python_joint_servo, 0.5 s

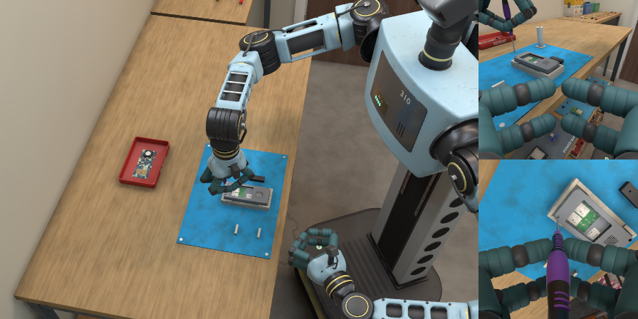R joints 74 16 -70 81 -107 101 51, 500 -30 86, -2 3 -100, -99 -17 1, 3, tips 18 -10 107, 19 9 107, -19 5 109, -19 -4 109. L joints -8 63 -18 112 145 -55 -10, 375 142 76, 11 -99 -12, -99 -11 0, 3, tips 19 10 109, 19 -10 109, -19 -10 109, -19 10 109. Torso joints 653. Base. Camera 707 680 1135, -19 -59 -79, -95 31 0
right.servo_j([1.283, 0.276, -1.219, 1.422, -1.865, 1.769, 0.896])
right.gripper.move(0.003)
right.move_thumb(0.018, -0.010, 0.107)
right.move_index(0.019, 0.009, 0.107)
right.move_middle(-0.019, 0.005, 0.109)
right.move_ring(-0.019, -0.004, 0.109)
left.servo_j([-0.144, 1.099, -0.312, 1.951, 2.527, -0.956, -0.183])
left.gripper.move(0.003)
left.move_thumb(0.019, 0.010, 0.109)
left.move_index(0.019, -0.010, 0.109)
left.move_middle(-0.019, -0.010, 0.109)
left.move_ring(-0.019, 0.010, 0.109)
torso.move(0.653)
base.move(0.000, 0.000, 0.000)

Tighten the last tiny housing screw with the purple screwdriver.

right.servo_j([1.327, 0.341, -1.290, 1.502, -1.795, 1.769, -0.377])
right.gripper.move(0.000)
right.move_thumb(0.018, 0.000, 0.100)
right.move_index(0.028, -0.006, 0.094)
right.move_middle(-0.019, -0.013, 0.092)
right.move_ring(-0.019, 0.014, 0.092)
